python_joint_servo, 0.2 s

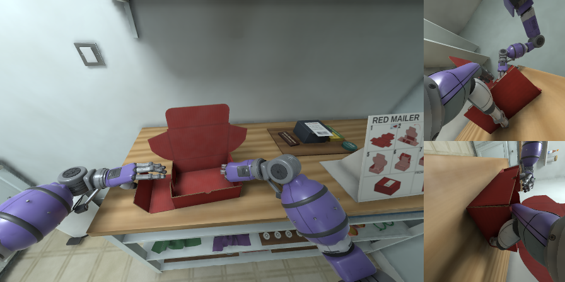R joints 35 25 -15 114 52 -68 -83, 505 -113 29, 67 1 -74, -6 100 -4, 5, tips 12 38 123, 20 57 124, 4 59 123, -13 58 122. L joints 48 51 -35 79 144 -70 -109, 465 180 55, 20 -71 -67, 5 69 -72, 96, tips 15 11 123, 21 -106 124, 4 -107 126, -12 -106 122. Torso joints 453. Base. Head -4 40. Camera 161 -6 489, 76 -5 -64, -7 -100 0
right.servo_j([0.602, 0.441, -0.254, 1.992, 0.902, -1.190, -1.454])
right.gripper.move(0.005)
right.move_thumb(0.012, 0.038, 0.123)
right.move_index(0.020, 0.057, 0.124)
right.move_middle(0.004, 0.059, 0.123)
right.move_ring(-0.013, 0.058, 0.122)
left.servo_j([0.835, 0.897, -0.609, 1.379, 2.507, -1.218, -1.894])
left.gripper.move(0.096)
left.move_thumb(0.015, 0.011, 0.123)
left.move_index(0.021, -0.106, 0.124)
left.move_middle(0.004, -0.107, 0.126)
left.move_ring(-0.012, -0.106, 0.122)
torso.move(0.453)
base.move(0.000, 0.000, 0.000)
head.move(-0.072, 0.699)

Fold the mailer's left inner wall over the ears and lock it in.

right.servo_j([0.603, 0.439, -0.256, 1.988, 0.901, -1.190, -1.454])
right.gripper.move(0.000)
right.move_thumb(0.015, 0.052, 0.117)
right.move_index(0.020, 0.052, 0.122)
right.move_middle(0.004, 0.058, 0.123)
right.move_ring(-0.012, 0.056, 0.121)
left.servo_j([0.838, 0.885, -0.612, 1.400, 2.496, -1.195, -1.877])
left.move_thumb(0.015, 0.013, 0.123)
